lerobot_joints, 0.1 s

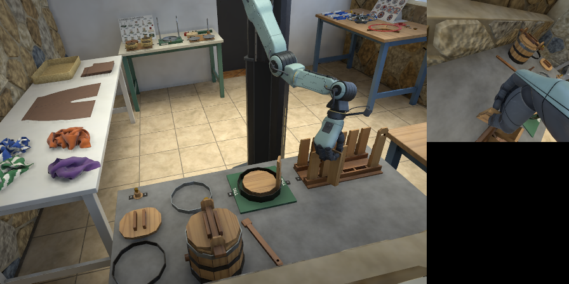R joints -63 35 60 -21 -86 84, 427 564 206, -21 20 -96, 91 -31 -26, 4, tips 16 24 149, 27 46 129, 7 48 128, -13 48 80. Torso joints 830. Base. Camera 1407 756 935, -65 -52 -56, -58 81 -8
{"j1.pos": -62.9, "j2.pos": 34.7, "j3.pos": 60.5, "j4.pos": -20.7, "j5.pos": -86.4, "j6.pos": 84.4, "grip.pos": 4, "thumb_x.pos": 16.3, "thumb_y.pos": 23.7, "thumb_z.pos": 148.8, "index_x.pos": 26.6, "index_y.pos": 45.7, "index_z.pos": 129.3, "middle_x.pos": 6.7, "middle_y.pos": 48.1, "middle_z.pos": 127.7, "ring_x.pos": -13.3, "ring_y.pos": 48.3, "ring_z.pos": 79.6, "t1.pos": 829.6, "forward.pos": 0.0, "left.pos": 0.0, "turn_left.pos": 0.0}

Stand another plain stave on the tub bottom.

{"j1.pos": -59.5, "j2.pos": 36.0, "j3.pos": 58.0, "j4.pos": -22.0, "j5.pos": -89.4, "j6.pos": 95.1, "grip.pos": 0, "thumb_x.pos": 15.4, "thumb_y.pos": 57.0, "thumb_z.pos": 139.8, "index_x.pos": 25.6, "index_y.pos": 39.0, "index_z.pos": 123.4, "middle_x.pos": 7.3, "middle_y.pos": 41.0, "middle_z.pos": 123.2, "ring_x.pos": -13.0, "ring_y.pos": 48.0, "ring_z.pos": 79.7, "t1.pos": 829.6, "forward.pos": 0.0, "left.pos": 0.0, "turn_left.pos": 0.0}
